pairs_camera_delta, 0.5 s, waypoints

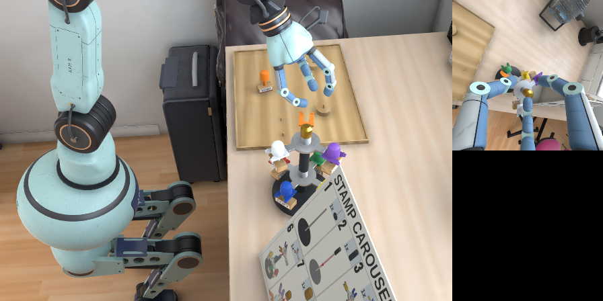R 175 -118 931, 51 74 44, -8 55 -83, 42, tips 0 -29 147, 25 14 147, -25 15 147. Base. Camera 1644, -7 -67 -74

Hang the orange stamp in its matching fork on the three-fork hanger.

position x=-46 y=-74 z=+169 rotation rx=-1.7 ry=-10.3 rz=-14.4 grip=+1 thumb thumb_x=+0 thumb_y=+1 thumb_z=+0 index index_x=+0 index_y=+0 index_z=+0 middle middle_x=+0 middle_y=+0 middle_z=+0 | base forward=+0 left=+0 turn_left=+0.0
